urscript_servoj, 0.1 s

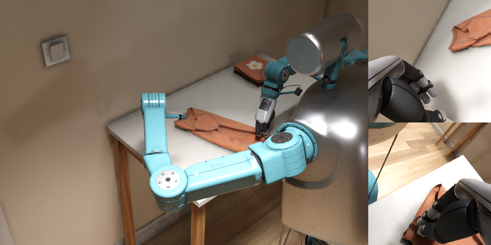R joints 91 50 -89 133 85 -59 -15, 356 -100 31, 1 -10 -99, -10 99 -10, 0, tips 15 41 125, 22 50 126, 6 50 125. L joints 86 59 -62 107 81 -67 4, 562 234 123, 0 0 -100, -75 66 0, 23, tips 15 -28 124, 21 -66 125, 4 -66 125. Torso joints 180. Base. Camera -287 1110 1097, 51 -61 -60, -77 -64 0
servoj([1.5856, 0.8790, -1.5522, 2.3237, 1.4889, -1.0287, -0.2656]) # right
rq_move(255) # right
set_thumb([0.015, 0.041, 0.125]) # right
set_index([0.022, 0.050, 0.126]) # right
set_middle([0.006, 0.050, 0.125]) # right
servoj([1.4961, 1.0280, -1.0790, 1.8711, 1.4177, -1.1722, 0.0762]) # left
rq_move(195) # left
set_thumb([0.015, -0.028, 0.124]) # left
set_index([0.021, -0.066, 0.125]) # left
set_middle([0.004, -0.066, 0.125]) # left
set_torso([0.180])
set_base([0.000, 0.000, 0.0000])

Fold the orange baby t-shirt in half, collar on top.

servoj([1.6131, 0.8246, -1.5588, 2.3272, 1.4532, -1.0809, -0.1827]) # right
set_thumb([0.021, 0.081, 0.101]) # right
set_index([0.018, 0.024, 0.110]) # right
set_middle([0.005, 0.038, 0.117]) # right
rq_move(194) # left
set_base([0.000, 0.000, -0.0001])
